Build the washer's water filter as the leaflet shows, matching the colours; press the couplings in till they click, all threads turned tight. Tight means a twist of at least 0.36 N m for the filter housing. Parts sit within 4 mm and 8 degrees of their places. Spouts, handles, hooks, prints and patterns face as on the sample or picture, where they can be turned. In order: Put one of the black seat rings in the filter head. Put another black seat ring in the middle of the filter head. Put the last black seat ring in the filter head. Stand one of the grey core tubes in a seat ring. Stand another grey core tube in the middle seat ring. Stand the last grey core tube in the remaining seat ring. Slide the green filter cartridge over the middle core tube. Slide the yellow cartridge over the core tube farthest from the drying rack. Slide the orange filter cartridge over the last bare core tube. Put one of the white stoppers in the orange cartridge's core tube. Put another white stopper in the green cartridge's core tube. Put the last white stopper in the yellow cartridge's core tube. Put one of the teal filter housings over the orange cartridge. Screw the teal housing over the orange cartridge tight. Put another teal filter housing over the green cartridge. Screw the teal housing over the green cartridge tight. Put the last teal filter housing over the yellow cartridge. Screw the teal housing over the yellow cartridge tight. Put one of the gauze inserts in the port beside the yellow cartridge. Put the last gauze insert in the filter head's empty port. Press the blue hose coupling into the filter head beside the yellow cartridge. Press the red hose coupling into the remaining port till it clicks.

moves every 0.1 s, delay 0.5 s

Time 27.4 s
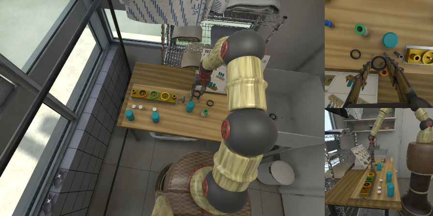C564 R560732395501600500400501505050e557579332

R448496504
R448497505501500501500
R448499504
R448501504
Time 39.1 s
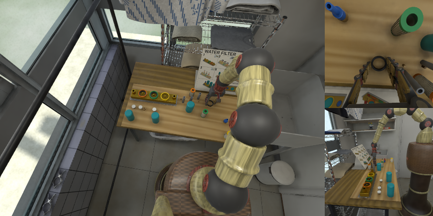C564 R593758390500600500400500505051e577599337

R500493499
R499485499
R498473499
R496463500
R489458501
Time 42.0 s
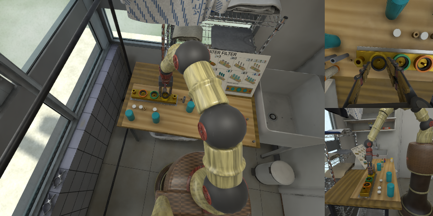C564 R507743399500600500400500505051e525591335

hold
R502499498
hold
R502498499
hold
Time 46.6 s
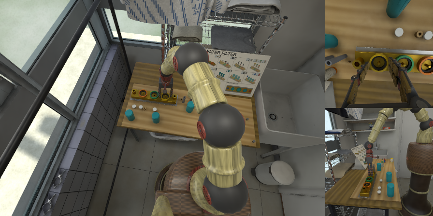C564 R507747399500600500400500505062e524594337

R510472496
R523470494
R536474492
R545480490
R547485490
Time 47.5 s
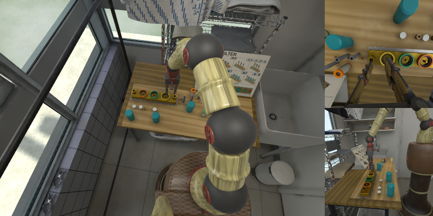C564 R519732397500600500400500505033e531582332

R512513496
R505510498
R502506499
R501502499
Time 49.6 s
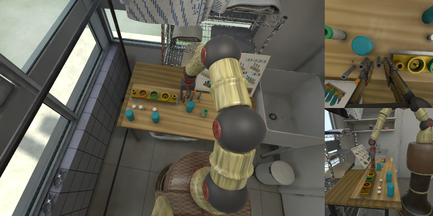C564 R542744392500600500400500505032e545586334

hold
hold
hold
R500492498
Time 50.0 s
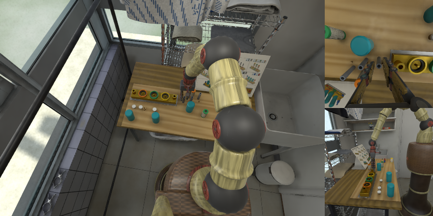C564 R542745393500600500400500505025e544587335

R500485499
R500473499
R498464499
R490461502
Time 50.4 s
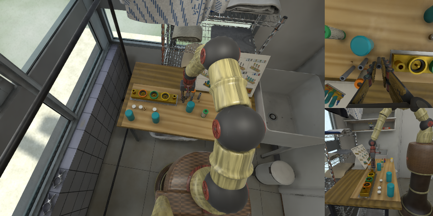C564 R542745393500600500400500505015e544587335

R480464503
R468471505
R459477507
R452484508
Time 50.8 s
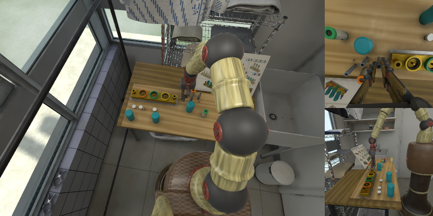C564 R541737392500600501400500505014e544583332

R449489508
R448494508
R447497509
R447499508
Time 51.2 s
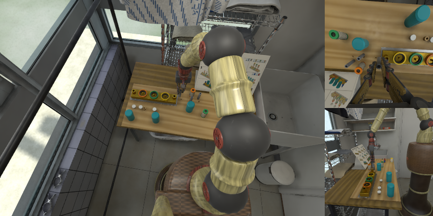C564 R530723395500600500400500505014e539573328

R447500509
R447501508
R448502508
R451505507
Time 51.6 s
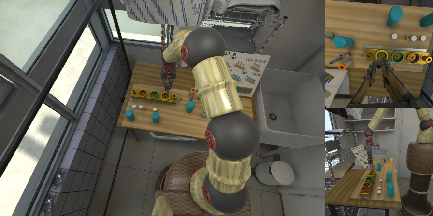C564 R508719398501600500400501505014e528574327

R456509507
R467513505
R478514503
R491512500
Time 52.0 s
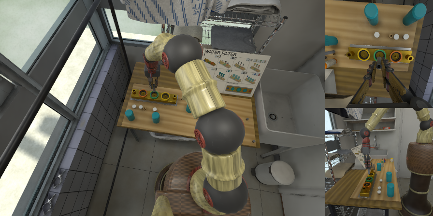C564 R484720403501600500400501505014e516581329

R498508499
hold
hold
R501498499
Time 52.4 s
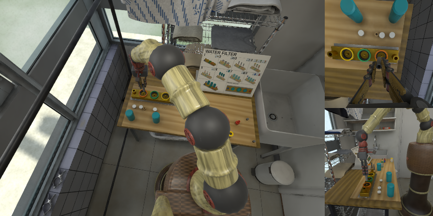C564 R467726406501600500400501505014e506591331

hold
hold
hold
R501499499
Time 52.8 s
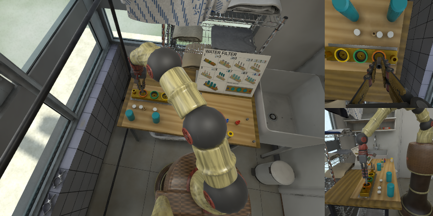C564 R465729406500600500400500505014e504595332

R502500499
R502501499
R501501499
R501501498
R501501498
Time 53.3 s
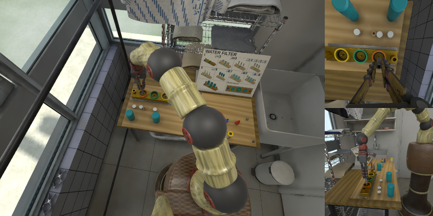C564 R465729406500600500400500505014e504595332

R501501498
hold
R501500499
R501501499
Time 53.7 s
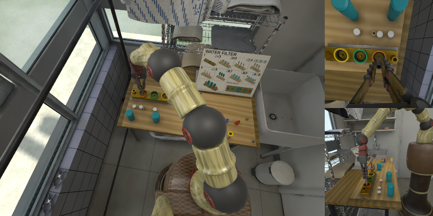C564 R465731406500600500400500505014e504596332

hold
hold
R502496498
R502493498
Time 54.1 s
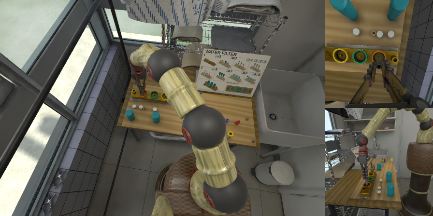C564 R465732406500600500400500505014e504596332

R501491499
R501491499
hold
hold
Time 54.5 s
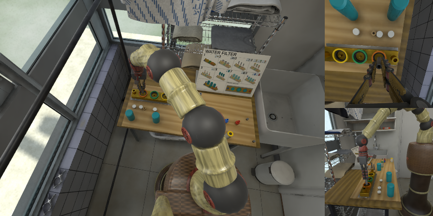C564 R465732406500600500400500505014e503597333

hold
hold
hold
hold
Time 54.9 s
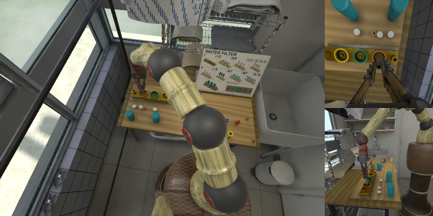C564 R465730406500600500400500505014e504595332

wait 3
R501499498
R501500498
R500501498
R500501498
R501500499
R501500499
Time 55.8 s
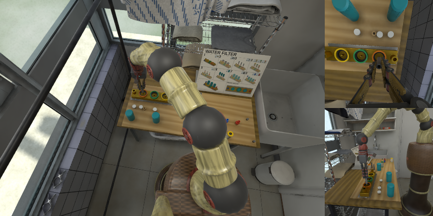C564 R465730406500600500400500505014e504595332

R501500499
R501501498
R502501498
hold
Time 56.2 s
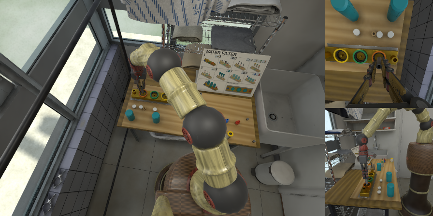C564 R465731405500600500400500505014e504596332

R501499499
R501499499
hold
hold
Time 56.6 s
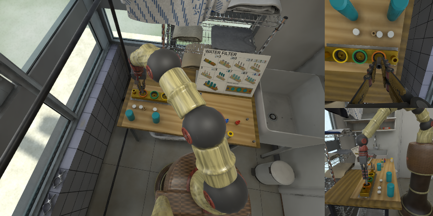C564 R465732406500600500400500505014e503596332

R501500498
R501501498
R501503498
R501505498
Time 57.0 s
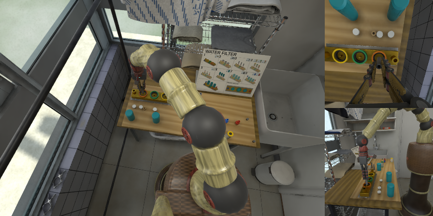C564 R465732406500600500400500505014e503597332

R501506498
R501507498
R502508498
R502508498
R502506498
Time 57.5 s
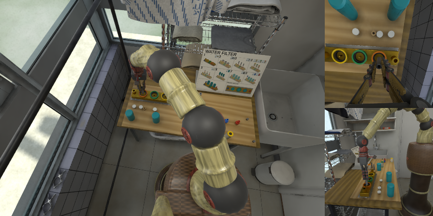C564 R465733406500600500400500505014e503597333

R502505497
hold
hold
R501503498
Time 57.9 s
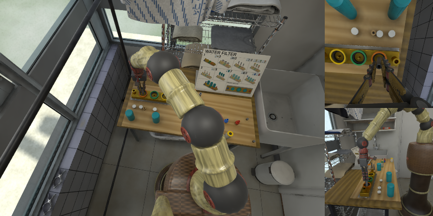C564 R465736406500600500400500505014e503599333

R501502498500500500512
R501500498
R501499498
hold
hold
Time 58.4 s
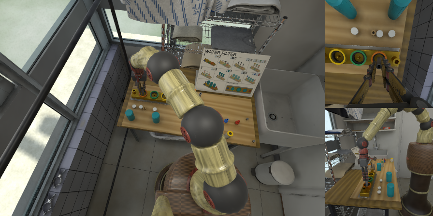C564 R464736406500600500400500505014e502600334

R501496499
hold
hold
hold
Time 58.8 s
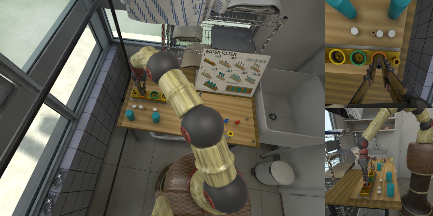C564 R465737406500600500400500505019e503600333

R501493499
R502486499500500500505
R504478499
R508473498
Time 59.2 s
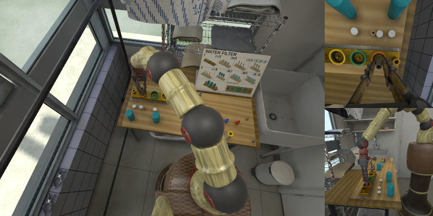C564 R465736406500600500400500505026e503599333

R521473497500498501500
R536477497500496500500
R547483497499494500500
R552486497499492500500
R554490496500491500500
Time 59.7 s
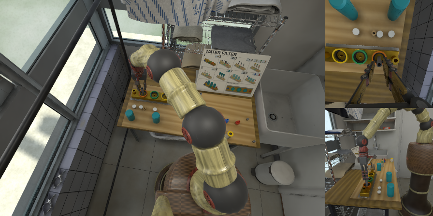C564 R465732405500600500400500505026e504596332

R554492496500490499500
R554493495500490499500
R555494495500491499500
R555493497500491500500
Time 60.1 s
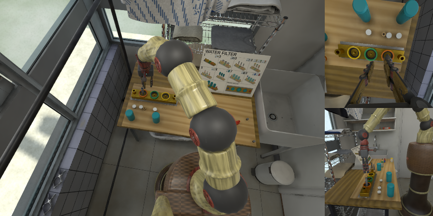C564 R479722405499600501400499499031e512585330

R555494496499491500500
R555494496500491499500
R554494496500491499500
R554494496500491499500
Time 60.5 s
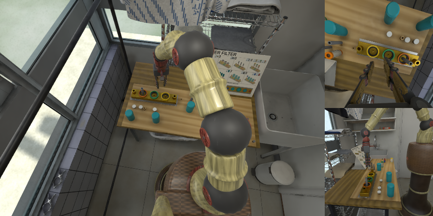C564 R502719403499600500401499485031e524578329

R554495496500491499500
R554499496500491499500
R554503496500491499500
R550509496500491500500
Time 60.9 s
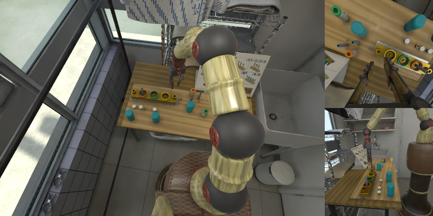C564 R526717402499600500404499471031e537573328

R544515496500492500500
R534523497500495499500
R524528498500497499500
R513529498
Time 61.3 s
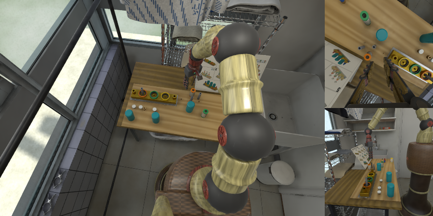C564 R549716401499600500409499458031e549571328

R505525498501499499500
R500517499
R499510499
R500503499
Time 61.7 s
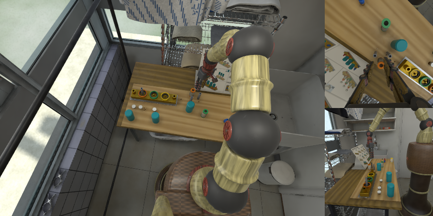C564 R567723400499600500415499448031e559576330

hold
hold
R500503500
R500509501
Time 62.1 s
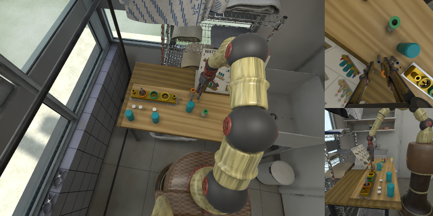C564 R571735400500600500416500446031e562584334

R500515500
R500517500
R501515499
R501510498500500500468
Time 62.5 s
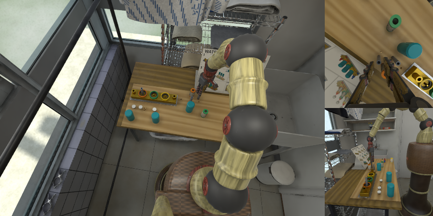C564 R571736400500600500416500446031e562585334

R500504498
R500501499
hold
hold
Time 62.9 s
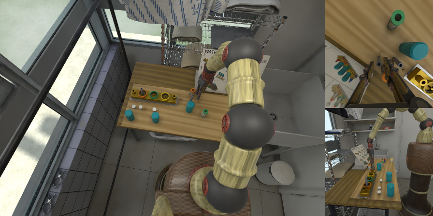C564 R571743401500600500416500446031e562590337

hold
hold
hold
hold
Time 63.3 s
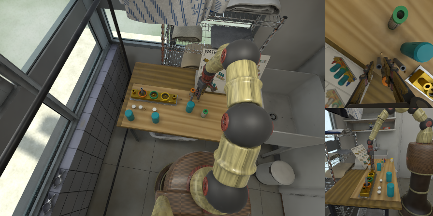C564 R571746400500600500416500446031e562592338

R500493499
R500486499
R500476499
R500468498
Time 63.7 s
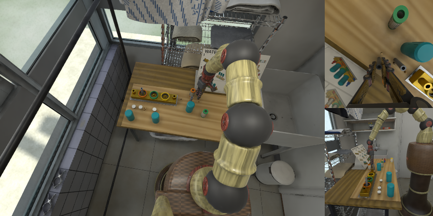C564 R571746400500600500416500446015e562593338

R499462499
R496462499
R487467500
R475474500
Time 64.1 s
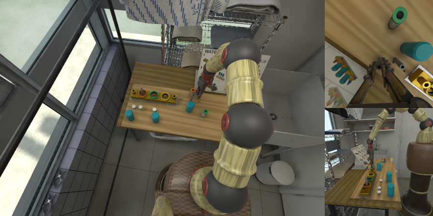C564 R571744400500600500416500446015e562590337

R463481500
R454486501
R449491500
R449495500
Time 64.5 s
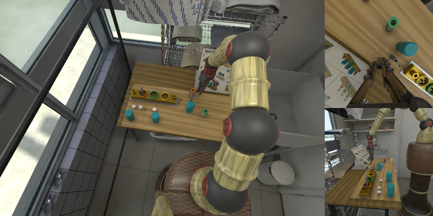C564 R570729401500600500416500446015e561580332

R450498500
R450500500
R450500500
R450500500
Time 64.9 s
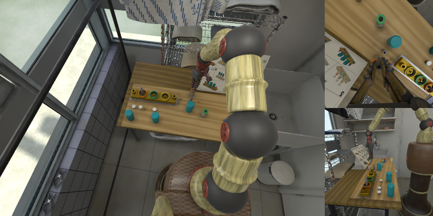C564 R555720401500600500416500446015e552574329

R450501500
R450502500
R450502501
R451505500
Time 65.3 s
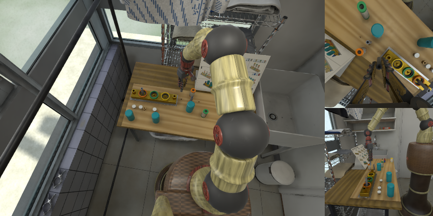C564 R533720402501600500416500446015e540574329

R456507500
R462510500
R473512500
R483514499
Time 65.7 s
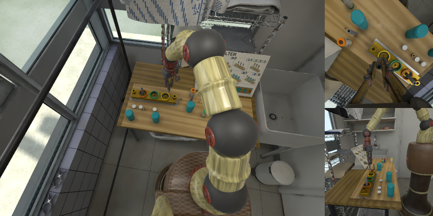C564 R510721402501600500416500446015e528577329

R493512499
R499507499
R501502498
hold
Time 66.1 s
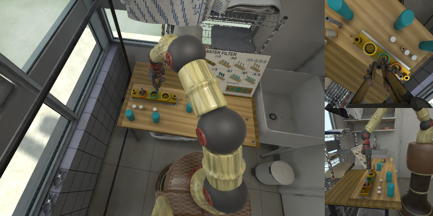C564 R491725403501600499416500446015e518583330

hold
hold
R501500500
R501501500
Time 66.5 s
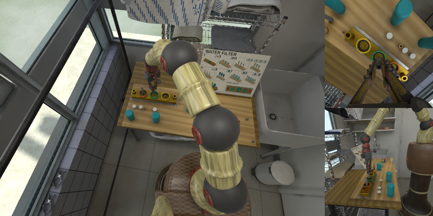C564 R486730403500600500416500446015e515588332

R501502500501500500500
R501502499
R501501498
R501500499
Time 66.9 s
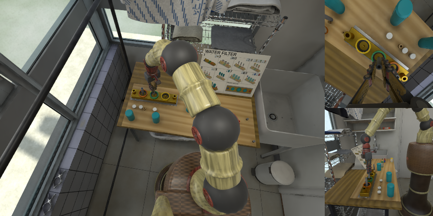C564 R486731402500600500416500446015e514588332

R501500499
R501501499
R501501499
R501501499
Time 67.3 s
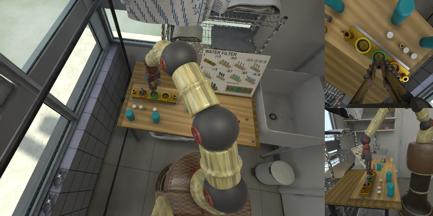C564 R486732403500600500416500446015e514589332

hold
hold
R501500499
R501500499
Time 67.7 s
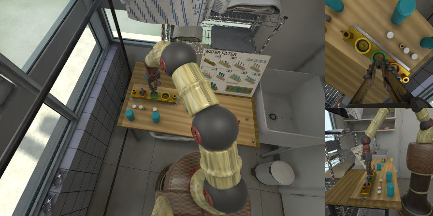C564 R486733403500600500416500446015e514590333

R501502498
R501505498
R501506499
R501507499
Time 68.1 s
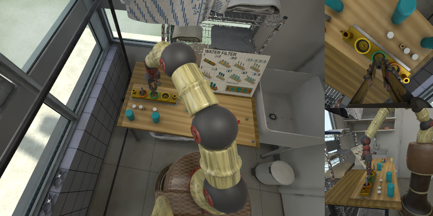C564 R486734403500600500416500446015e514591333

R501507498
R501507498
R501505498
R501506498500500500500
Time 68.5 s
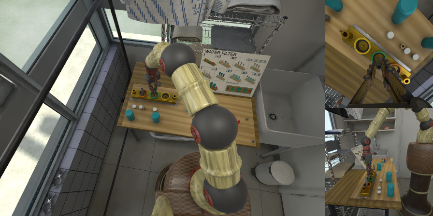C564 R486735403500600500416500446015e514591333

hold
hold
R501504498
R501502498500500500512
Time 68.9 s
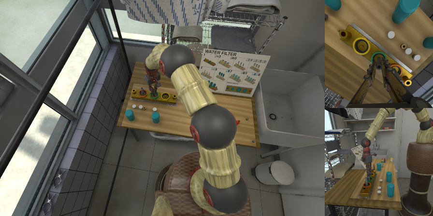C564 R486738403500600500416500446015e513593334

R501501498
R501499499
hold
hold
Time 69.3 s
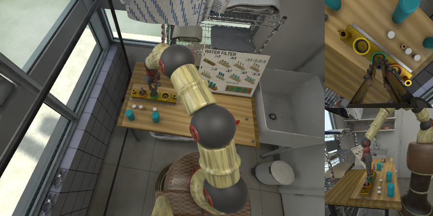C564 R485738404500600500416500446015e513594335

hold
hold
hold
hold
